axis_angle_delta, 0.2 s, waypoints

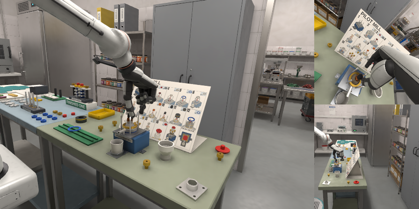R 549 -157 155, 0 -1 -100, 100 1 0, 25, tips 15 34 176, 22 99 178, 9 62 106, -14 57 94, -30 55 85. Base. Camera 3 -630 371, 80 55 -25, 57 -82 5

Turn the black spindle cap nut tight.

position: -0.1 1.5 0.0; rotation: 0.76 0.47 -0.45 0.4; gripper: 2.5; thumb: 0.6 0.0 0.1; index: 0.0 0.0 0.0; middle: 0.0 0.0 0.0; ring: 0.0 0.1 -0.1; little: 0.0 0.0 -0.1
